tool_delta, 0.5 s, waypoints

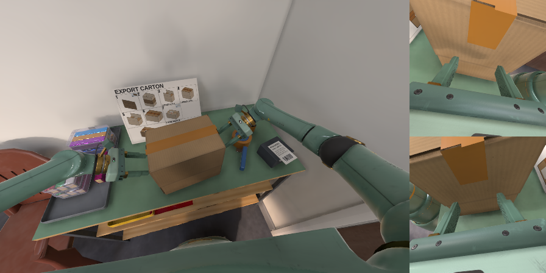R 81 483 392, -77 57 -29, -36 -1 93, 70. L -240 486 264, 76 57 31, 37 0 -93, 70. Base. Head -7 50. Camera 631, 0 77 64, 100 0 0

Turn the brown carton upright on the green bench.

R518498519504501509500 L518499516493501492500 B500499500 E501500
